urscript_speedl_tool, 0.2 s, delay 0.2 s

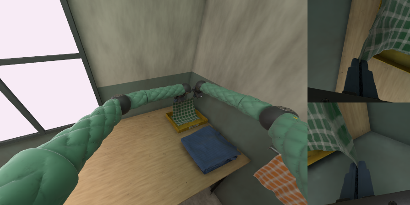R 404 590 930, 8 83 55, -33 -50 80, 2. L 198 589 845, -19 87 46, 33 50 -80, 2. Base. Head 8 35. Camera 820, 0 58 81, 100 0 0

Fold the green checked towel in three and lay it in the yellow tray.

speedl(in_tool([0.027, 0.030, 0.083, 0.00, 0.00, 0.00]), a=5) # right
rq_move(255) # right
speedl(in_tool([-0.003, -0.035, 0.088, 0.00, 0.00, 0.00]), a=5) # left
rq_move(255) # left
set_base([0.000, 0.000, 0.00])
set_head([0.00, 0.00])
